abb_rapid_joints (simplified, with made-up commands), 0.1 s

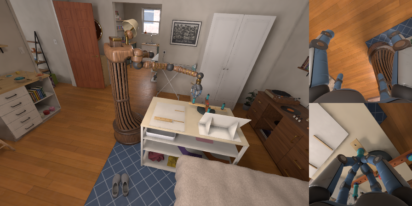R joints 0 82 89 64 -83 -88 -27, 729 -623 990, 0 0 -100, 80 -60 0, 11, tips 0 -14 178, 15 0 178, 0 17 178, -16 0 178. L joints 6 87 85 129 -90 -95 27, 250 665 1078, 0 0 -100, 95 -31 0, 195, tips 0 110 179, 110 0 179, 0 -110 179, -110 0 179. Torso joints 365. Base. Camera -456 -1722 1790, 40 75 -53, 90 -44 6
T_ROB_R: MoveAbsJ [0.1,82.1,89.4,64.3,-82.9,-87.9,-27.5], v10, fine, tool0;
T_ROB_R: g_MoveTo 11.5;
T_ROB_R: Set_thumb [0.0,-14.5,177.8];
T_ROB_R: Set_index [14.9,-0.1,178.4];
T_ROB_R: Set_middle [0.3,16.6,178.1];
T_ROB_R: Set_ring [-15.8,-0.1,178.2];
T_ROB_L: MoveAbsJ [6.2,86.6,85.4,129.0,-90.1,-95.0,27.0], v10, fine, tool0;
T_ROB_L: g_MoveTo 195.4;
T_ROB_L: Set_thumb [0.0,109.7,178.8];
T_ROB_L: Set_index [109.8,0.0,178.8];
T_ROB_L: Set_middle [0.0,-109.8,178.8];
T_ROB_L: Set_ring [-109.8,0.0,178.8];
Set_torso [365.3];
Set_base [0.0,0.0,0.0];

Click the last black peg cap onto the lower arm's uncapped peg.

T_ROB_R: MoveAbsJ [0.1,81.8,89.6,64.1,-82.6,-87.7,-27.4], v40, fine, tool0;
T_ROB_R: g_MoveTo 0.2;
T_ROB_R: Set_thumb [0.0,2.9,166.4];
T_ROB_R: Set_index [-13.0,-0.1,159.4];
T_ROB_R: Set_middle [-0.5,-10.4,160.1];
T_ROB_R: Set_ring [11.2,1.7,160.2];
T_ROB_L: MoveAbsJ [6.1,86.6,85.3,129.1,-90.1,-95.0,27.0], v10, fine, tool0;
Set_base [0.0,0.1,0.0];
